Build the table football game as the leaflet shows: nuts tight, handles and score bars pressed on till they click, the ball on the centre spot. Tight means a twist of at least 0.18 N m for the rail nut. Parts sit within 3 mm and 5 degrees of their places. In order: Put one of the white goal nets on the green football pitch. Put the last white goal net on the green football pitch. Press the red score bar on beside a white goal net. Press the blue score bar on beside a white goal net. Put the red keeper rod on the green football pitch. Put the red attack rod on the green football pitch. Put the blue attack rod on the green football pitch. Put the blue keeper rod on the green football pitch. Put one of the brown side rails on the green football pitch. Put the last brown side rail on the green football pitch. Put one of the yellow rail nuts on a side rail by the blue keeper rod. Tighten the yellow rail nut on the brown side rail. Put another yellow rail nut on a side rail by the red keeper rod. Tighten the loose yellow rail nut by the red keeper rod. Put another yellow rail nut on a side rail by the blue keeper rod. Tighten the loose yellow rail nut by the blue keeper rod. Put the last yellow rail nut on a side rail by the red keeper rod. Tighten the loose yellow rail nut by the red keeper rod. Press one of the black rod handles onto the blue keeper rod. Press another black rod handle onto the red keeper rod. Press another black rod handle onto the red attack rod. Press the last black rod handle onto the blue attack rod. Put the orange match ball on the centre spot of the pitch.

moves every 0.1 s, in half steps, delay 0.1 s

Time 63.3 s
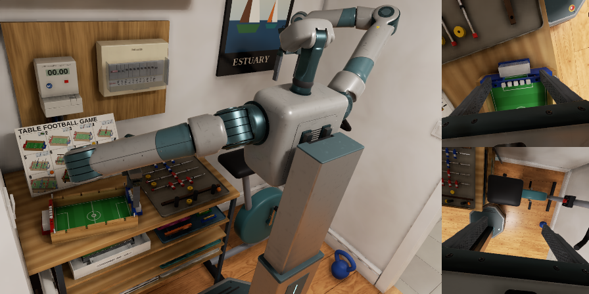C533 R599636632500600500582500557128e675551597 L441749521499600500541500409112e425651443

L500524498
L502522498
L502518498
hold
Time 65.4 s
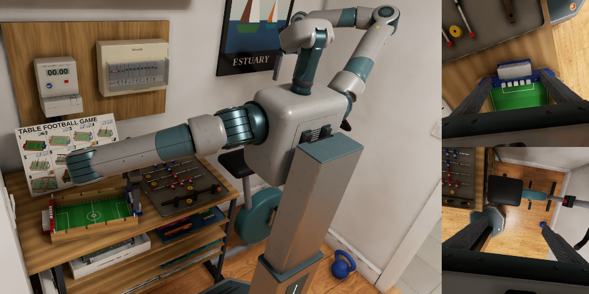C533 R599636632500600500582500557128e675551597 L441752521499600500540500409112e426653444

hold
hold
hold
L500500500
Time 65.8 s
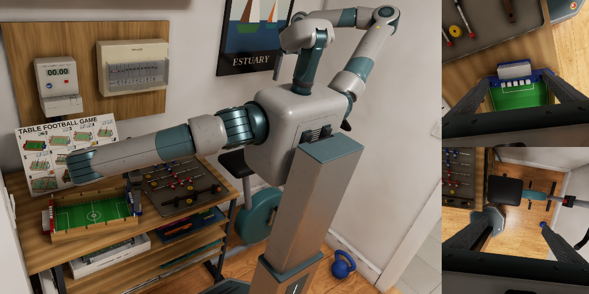C533 R599636632500600500582500557128e675551597 L441752521499600500540501409124e426653444

hold
hold
hold
L502484498
L502466498
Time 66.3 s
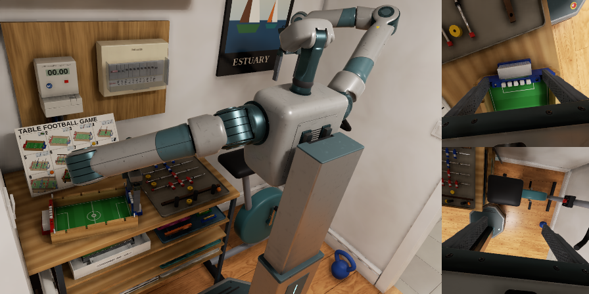C533 R599636632500600500582500557128e675551597 L441753521499600500540501409124e426653444

L502444500e491472497
L505430505500498500500
L516434526
L530448550500494498500
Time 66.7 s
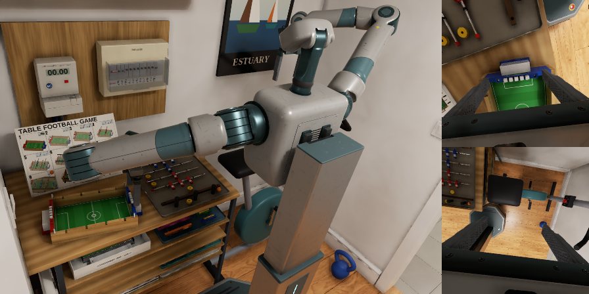C533 R599636632500600500582500557128e675552597 L441744522498600500541501409124e425649443

L546472586500492498500
L560492614500490498460
L569508633500490500460e512552646
L574520638500488500460
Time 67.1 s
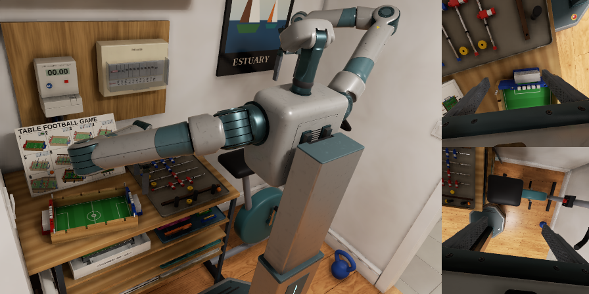C533 R599636632500600500582500557128e675551597 L447739533499600500544500410124e424652454

L574528638500488500460
L574534636500488500460
L573542634502488500467
L571550633502488500500e560550639
